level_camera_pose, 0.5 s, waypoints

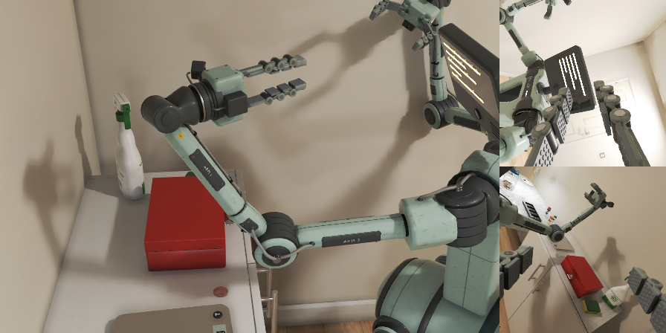R 342 416 1319, -61 12 -78, -74 -43 52, 116. L 75 365 916, 87 -7 49, -4 -100 -7, 32. Camera 816, 0 51 86, 100 0 0
R585604580439512422426457552116 L519591479587493549496400493032

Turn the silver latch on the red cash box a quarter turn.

L516612491556539573515408537032
